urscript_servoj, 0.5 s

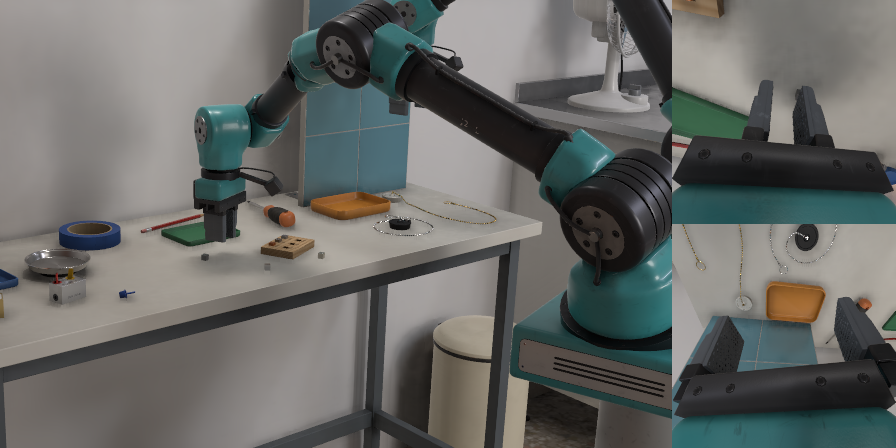R joints -1 31 96 -24 56 15, 636 -337 242, 0 0 -100, 0 100 0, 94. L joints -13 67 66 -24 55 35, 779 94 49, -1 0 -100, -13 99 0, 24. Camera -406 1624 622, 50 -82 -27, -85 -53 4
servoj([-0.0109, 0.5419, 1.6723, -0.4265, 0.9749, 0.2609]) # right
rq_move(0) # right
servoj([-0.2209, 1.1609, 1.1539, -0.4168, 0.9572, 0.6171]) # left
rq_move(190) # left

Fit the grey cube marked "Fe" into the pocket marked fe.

servoj([-0.1830, 1.1904, 1.0844, -0.4129, 0.9825, 0.5572]) # left
